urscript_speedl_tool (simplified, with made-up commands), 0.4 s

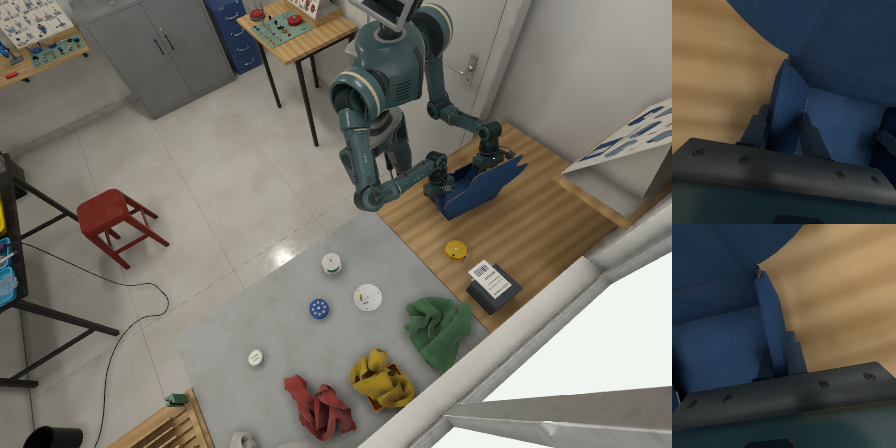R 301 1093 702, 18 91 -36, -90 0 -43, 9. L 488 1064 790, 10 91 -40, -89 -9 -44, 40. Base. Camera 1116, -9 86 51, 99 11 0

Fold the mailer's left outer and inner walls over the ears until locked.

right: speedl(in_tool([0.000, -0.001, 0.001, 0.01, 0.01, -0.01]), a=5)
right: rq_move(245)
left: speedl(in_tool([-0.008, -0.025, 0.050, 0.19, 0.03, 0.07]), a=5)
left: rq_move(204)
set_base([0.000, 0.000, 0.000])
